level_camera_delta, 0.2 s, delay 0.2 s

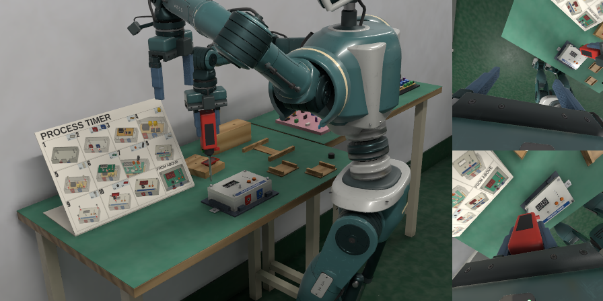R -78 591 1570, 1 100 1, 97 -1 26, 42. L -134 380 1300, 0 100 0, 48 0 88, 110. Base. Camera 818, -2 38 92, 100 4 0

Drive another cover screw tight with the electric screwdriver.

R500502500499500501490 L500500500 B500500500
